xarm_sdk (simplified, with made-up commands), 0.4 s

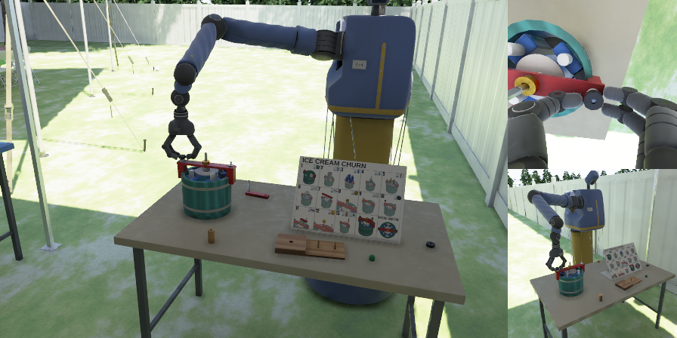R 724 -742 227, -3 -2 -100, 10 -100 2, 31, tips 0 -27 159, 15 26 160, -15 26 160. Base. Camera 2317 -7 822, -91 -24 -35, -26 97 1
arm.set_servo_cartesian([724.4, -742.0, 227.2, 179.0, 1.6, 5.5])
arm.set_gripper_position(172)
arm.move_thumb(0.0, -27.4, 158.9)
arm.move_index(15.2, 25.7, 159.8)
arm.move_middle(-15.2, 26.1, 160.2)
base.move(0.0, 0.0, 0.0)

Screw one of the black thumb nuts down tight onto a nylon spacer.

arm.set_servo_cartesian([723.7, -742.4, 228.0, 179.1, 1.6, 4.4])
arm.set_gripper_position(116)
arm.move_thumb(0.0, -25.2, 158.5)
arm.move_index(15.2, 20.8, 159.8)
arm.move_middle(-15.2, 18.2, 160.2)
